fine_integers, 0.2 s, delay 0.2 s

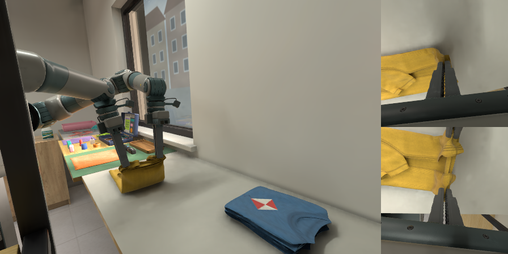R 587 -9 127, 19 3 -98, 61 -78 9, 5. L 689 73 128, 0 -12 -99, 61 -78 10, 4. Base. Camera 895 -642 353, -11 98 -17, 99 10 -6
58735,-874,12691,29219,10186,2943,487,68933,7336,12772,28601,9819,-539,356,0,0,0

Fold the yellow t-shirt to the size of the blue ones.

58336,-402,12893,29166,10173,3029,0,68503,7891,13049,28577,9813,-486,0,-2,6,4
